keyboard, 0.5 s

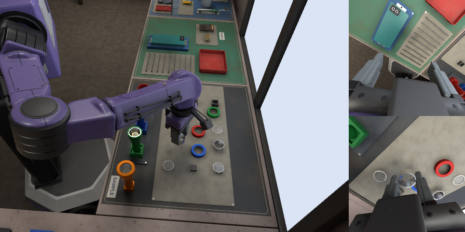R 46 649 484, 1 100 0, 54 -1 84, 35. L 5 492 1020, 0 100 0, 35 0 -94, 94. Base. Camera 722, 3 75 66, 100 -4 0

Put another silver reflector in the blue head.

R> a65 r65 w37 x3
